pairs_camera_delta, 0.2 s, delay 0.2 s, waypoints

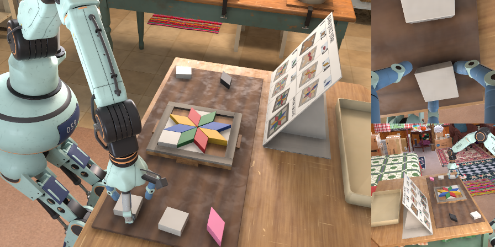R -127 188 930, 2 77 64, -85 35 -39, 70, tips 0 -43 145, 37 21 145, -37 21 145. Base. Camera 750, 4 -79 -62

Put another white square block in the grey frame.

position x=+0 y=+0 z=+0 rotation rx=+0.0 ry=+0.0 rz=+0.0 grip=-11 thumb thumb_x=+0 thumb_y=+6 thumb_z=-6 index index_x=-5 index_y=-3 index_z=-7 middle middle_x=+4 middle_y=-3 middle_z=-6 | base forward=+0 left=+0 turn_left=+0.0
